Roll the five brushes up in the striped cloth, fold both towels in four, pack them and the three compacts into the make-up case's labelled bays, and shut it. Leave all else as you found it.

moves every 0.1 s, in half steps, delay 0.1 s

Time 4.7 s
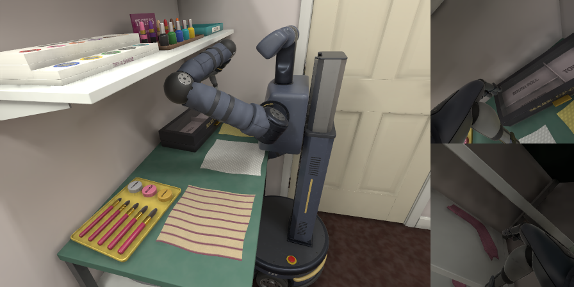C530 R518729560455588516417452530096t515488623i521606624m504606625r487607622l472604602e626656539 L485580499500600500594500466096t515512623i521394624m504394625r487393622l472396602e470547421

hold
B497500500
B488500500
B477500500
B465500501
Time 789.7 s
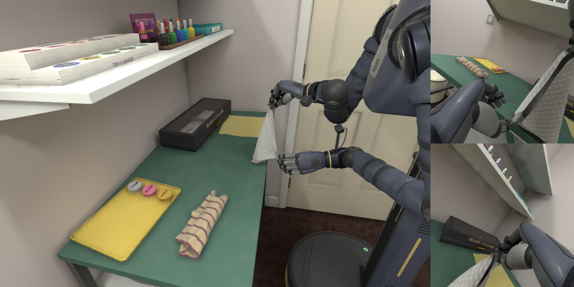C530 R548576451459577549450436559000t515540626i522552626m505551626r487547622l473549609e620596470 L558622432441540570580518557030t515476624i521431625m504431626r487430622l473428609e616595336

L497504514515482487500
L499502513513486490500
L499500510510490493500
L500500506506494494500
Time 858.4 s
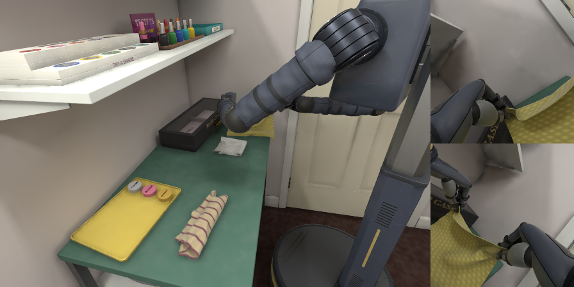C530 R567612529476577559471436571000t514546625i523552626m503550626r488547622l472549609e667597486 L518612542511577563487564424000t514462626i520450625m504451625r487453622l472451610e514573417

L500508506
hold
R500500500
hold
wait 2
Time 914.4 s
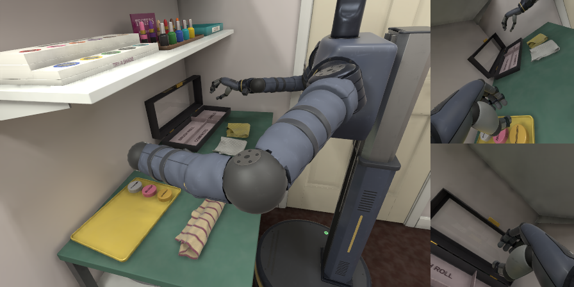C530 R496593539430566527439425525028t515525624i521568625m504568625r488568622l473571609e616587553 L453612405499596527505527404021t515471624i521436625m504435625r487435622l472434610e511555318

R552550493501496501500 L490516493492510500500
R547544493501496501500 L490514496493508501500
R535536496501496501500 L493512496493506501500
R524526498 L496508499496504501500
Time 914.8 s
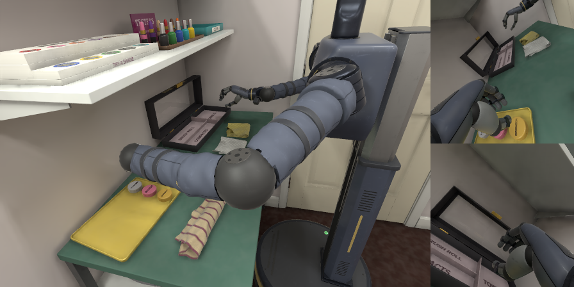C530 R507603537428565526439424522028t515525624i521568625m504568625r488568622l473571609e629585551 L451615403501598522499522402021t515471624i521436625m504435625r487435622l472434610e508556322

R511514500
hold
hold
hold
Lt500501501i500498501
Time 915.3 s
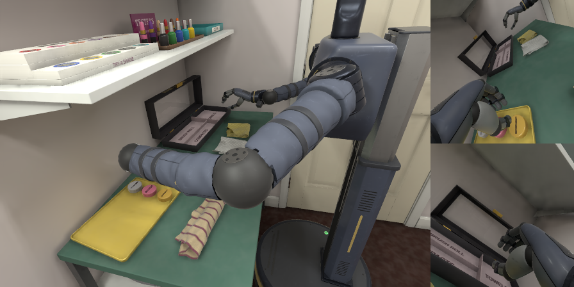C530 R509605537428565526439424522028t515525624i521568625m504568625r488568622l473571609e633585550 L450616403501598521497521402021t515471624i521436625m504435625r487435622l472434610e507556323

Lt499509502i501488502m500493501r500505497l501501499
Lt499524502i501477502m501480502r501518484l504512494
Lt500533499i502466499m502467501r502526465l507527477
Lt501532497i502473498m502466499r503520455l506525463
Li501483497m502476497r502507462l502515461
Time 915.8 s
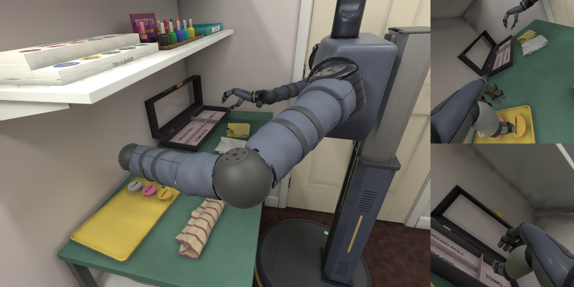C530 R509605537428565526439424522028t515525624i521568625m504568625r488568622l473571609e633585550 L450616403501598521497521402073t514497626i523407627m505411628r489458597l478454596e507556323

Li501492498m501489498l500503473
Lt500503499r500499494l500500489
Lm500499500r500500498
Lt500494501i500502500m500503500r500500498l500499497
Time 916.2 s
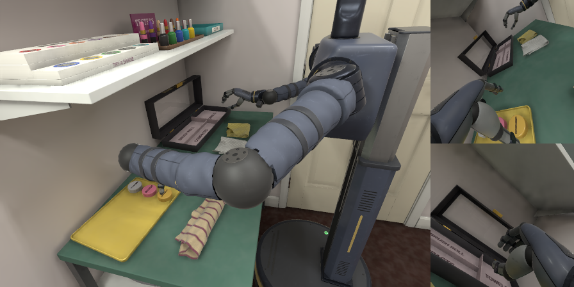C530 R509605537428565526439424522028t515525624i521568625m504568625r488568622l473571609e633585550 L450616403501598521497521402096t515512623i524396625m506394625r490460568l478462562e507556323

L497502500497502500500t500486501i500512501m500512500l500499497
L497506500494504500500t500484501i500513501m500512500
L496512501492506500500t500487500i500512500m500512500
L494516500490506501500t500495500i500509500m500511500
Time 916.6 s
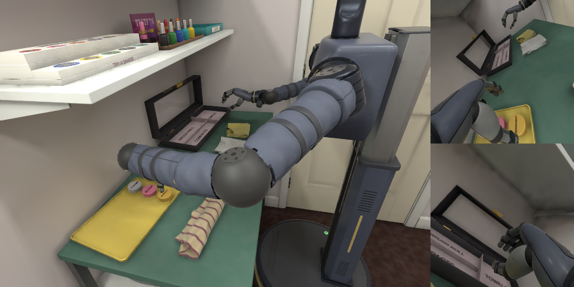C530 R509605537428565526439424522028t515525624i521568625m504568625r488568622l473571609e633585550 L450617403501598518495518402077t515498624i524407626m506405625r490460566l478461560e505557324

L494518500489506500500t500496500i500504500m500505500
L496520499489504500500i500503500m500505500
L496520501490504501500t500494500i500501500m500499500
L496522501490504501500t500499500m500502500
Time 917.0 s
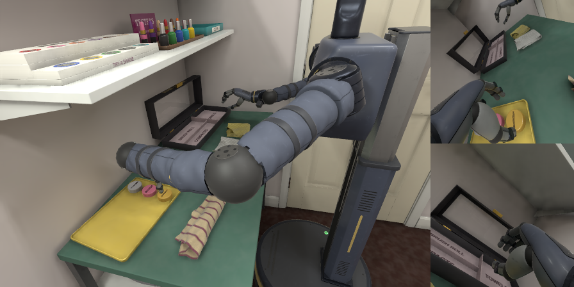C530 R509605537428565526439424522028t515525624i521568625m504568625r488568622l473571609e633585550 L449620403501599511492511401065t515493624i524413626m506412625r490460566l478461560e503557327

L496524501490502501500
L497524500490502501500
L496524499492500500500e492498511
L497522500493500501500
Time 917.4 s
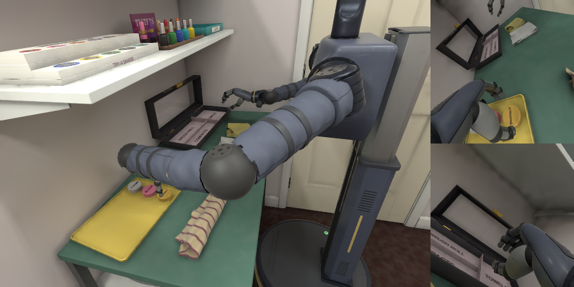C530 R509605537428565526439424522028t515525624i521568625m504568625r488568622l473571609e633585550 L448625402501600504490504401063t515491624i524414626m506414625r490460566l478461560e501558330

L499518501496500501500
L500514500497500500500
L499508499
hold
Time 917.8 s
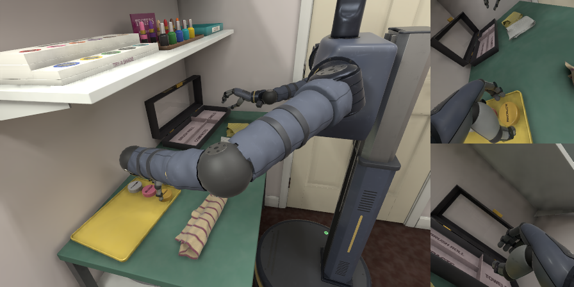C530 R509605537428565526439424522028t515525624i521568625m504568625r488568622l473571609e633585550 L448629402500600500490500401063t515491624i524414626m506414625r490460566l478461560e500558331

hold
L501506501
L500512500
L500514500
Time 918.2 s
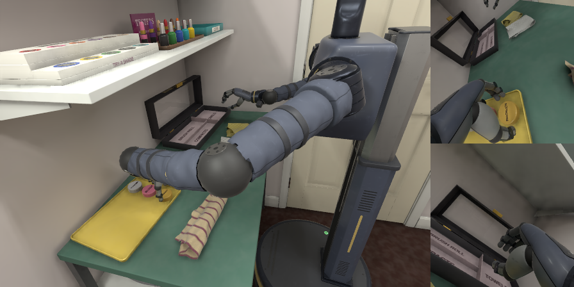C530 R509605537428565526439424522028t515525624i521568625m504568625r488568622l473571609e633585550 L448630402500600500490500401063t515491624i524414626m506414625r490460566l478461560e500559332

L499514499
L500514497
L501512499
L500508500
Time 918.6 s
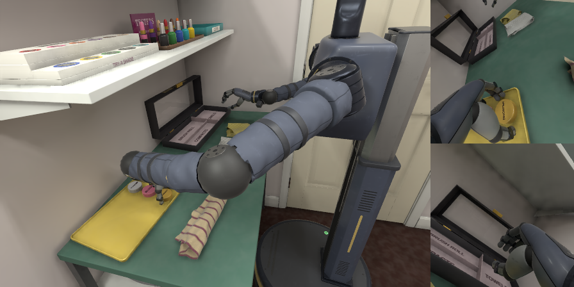C530 R509605537428565526439424522028t515525624i521568625m504568625r488568622l473571609e633585550 L447633402500600500490500401063t515491624i524414626m506414625r490460566l478461560e500560332

hold
hold
hold
Lt500495500i500504500m500505500
hold
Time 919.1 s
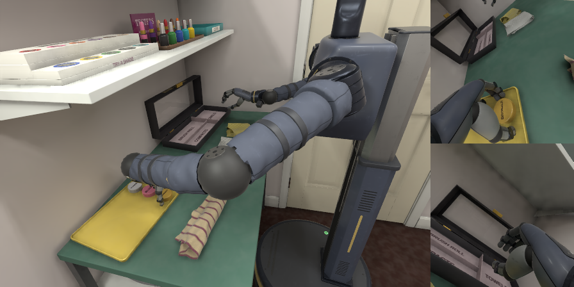C530 R509605537428565526439424522028t515525624i521568625m504568625r488568622l473571609e633585550 L447634402500600500490500401063t515491624i524414626m506414625r490460566l478461560e500561332

Li500504500m500505500
Lt500496500i500505500m500505500
Lt499496500i500505500m500505500
Li500505500m500505500
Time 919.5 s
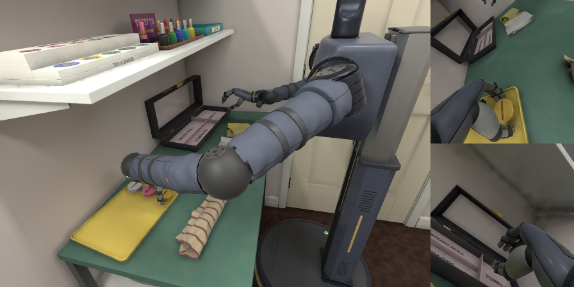C530 R509605537428565526439424522028t515525624i521568625m504568625r488568622l473571609e633585550 L447634402500600500490500401051t516486624i524420626m506421625r490460566l478461560e500561332

Lt500501500i500505500m500501500
Lt500501500i500505500m500499500
Lt500497500i500501500m500502500
Lt501490499i500502499m500504499r500499498l501500499
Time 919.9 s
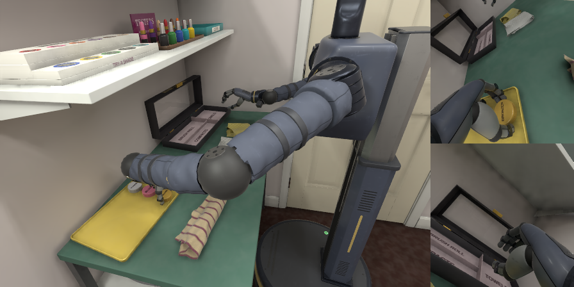C530 R509605537428565526439424522028t515525624i521568625m504568625r488568622l473571609e633585550 L447634402500600500490500401049t515487624i524424626m506422625r490460566l478461560e500561332

Lt501485498i499504499m500507498r500500497l501500497
Lt501486498i499506499
Lt501486498i499507499m500507498r500500497
Lr500500497l501500497
Lt500487498
